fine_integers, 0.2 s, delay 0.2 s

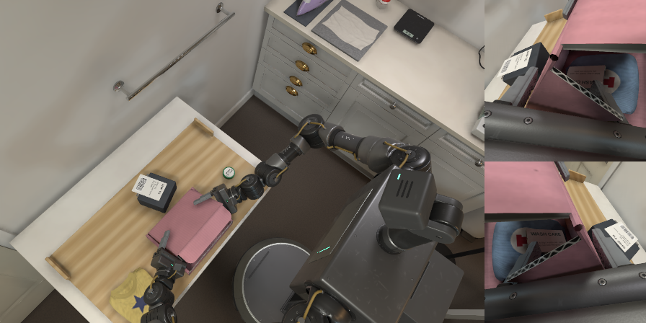R 502 119 943, 44 82 -36, 79 -16 59, 75. L 502 260 943, 46 -81 -36, -79 -18 -59, 76. Base. Camera 285 370 2136, 18 -39 -91, -78 -62 11
50175,11903,94333,-15378,-18768,-16305,7487,50160,25955,94313,15671,-18601,16385,7639,0,0,0

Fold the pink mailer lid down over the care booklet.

49935,11137,94647,-15437,-18771,-16196,8293,50118,26167,94183,15748,-18599,16313,7593,0,0,0
